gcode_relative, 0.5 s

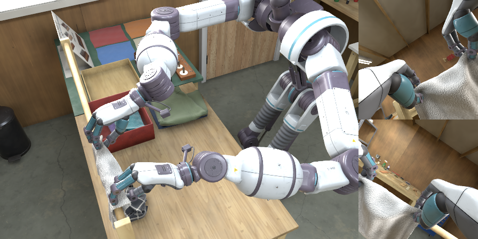R 899 305 486, 50 6 -86, 86 9 51, 5, tips 23 43 152, 29 68 153, 6 69 154. L 882 506 473, 79 -1 -62, -62 2 -79, 16, tips 22 -42 153, 30 -77 154, 6 -78 155. Base. Camera 868 1005 1221, -22 -67 -71, -94 35 -4

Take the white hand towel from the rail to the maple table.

T1 G91 G1 X-2.6 Y-0.4 Z3.7 A0.0 B0.0 C0.0 S0.0
T1 M100 (index) 0.0 -1.2 -0.3
T1 M100 (middle) 0.0 -1.6 -0.9
T2 G91 G1 X-3.6 Y0.5 Z2.6 A0.0 B0.0 C0.0 S0.5
T2 M100 (index) 0.2 1.0 0.4
T2 M100 (middle) -0.2 1.0 -0.5
